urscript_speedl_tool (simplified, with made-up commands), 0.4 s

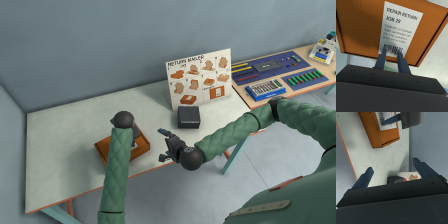R 16 842 491, -47 57 67, -33 -82 47, 110. L -156 920 508, 0 100 0, 82 0 58, 30. Base. Camera 1007, 3 78 62, 100 -4 0

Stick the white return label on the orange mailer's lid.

right: speedl(in_tool([-0.001, 0.000, -0.001, 0.00, 0.00, 0.00]), a=5)
right: rq_move(0)
left: speedl(in_tool([0.014, -0.111, -0.123, 0.01, 0.13, 0.00]), a=5)
left: rq_move(35)
set_base([0.000, 0.000, 0.000])
